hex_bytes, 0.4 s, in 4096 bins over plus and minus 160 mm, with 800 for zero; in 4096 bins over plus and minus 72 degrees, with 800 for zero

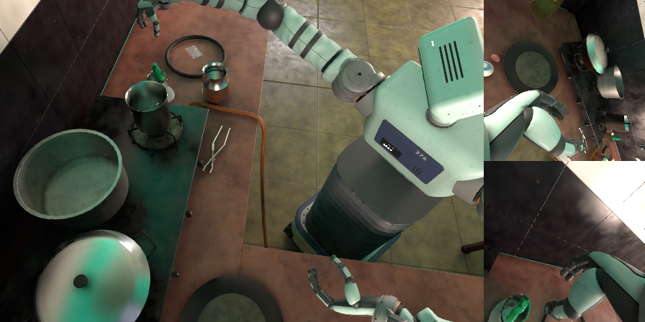R -251 649 844, -8 100 -6, -75 -2 66, 46, tips 12 10 104, 17 69 105, 3 69 106. L 191 653 147, -46 -3 89, 58 -77 28, 44, tips 12 -11 105, 18 -68 106, 3 -68 105. Camera 934, 4 86 51, 100 -4 0

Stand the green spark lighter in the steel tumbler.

done
